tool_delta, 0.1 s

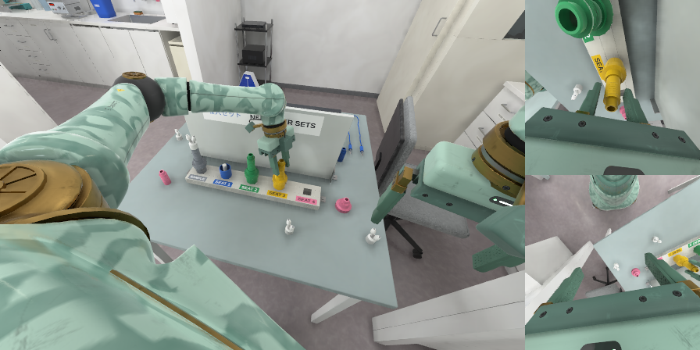R 216 245 114, 0 100 0, -85 0 53, 110. L 59 452 440, 19 97 -18, 69 0 72, 40. Base. Head 39 48. Camera 576, 0 74 67, 100 0 0

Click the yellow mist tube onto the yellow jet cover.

R500500500 L500500500500500500500 B500500500
